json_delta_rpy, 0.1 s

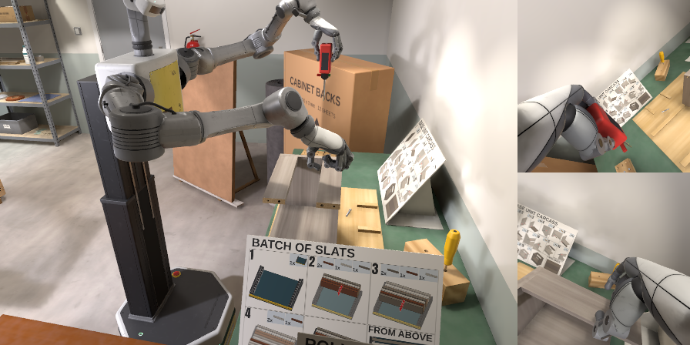R 706 -269 1058, 3 24 -97, 100 -1 3, 27, tips 15 22 123, 17 82 124, 7 47 80, -10 43 71. L 654 281 1257, -1 -3 -100, -98 18 0, 35, tips 14 -25 134, 20 -77 135, 4 -76 135, -12 -64 130. Base. Camera 727 -1183 1509, -21 87 -45, 98 22 -3

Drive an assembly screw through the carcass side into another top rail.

{"right": {"position": {"x": -0.5, "y": 1.1, "z": 0.7}, "grip": 0.18, "index": {"index_x": 0.1, "index_y": -3.2, "index_z": 0.1}}, "left": {"position": {"x": -0.4, "y": 1.6, "z": -0.1}, "grip": 0.19}, "base": {"forward": -3.7, "left": 18.2, "turn_left": -0.7}}
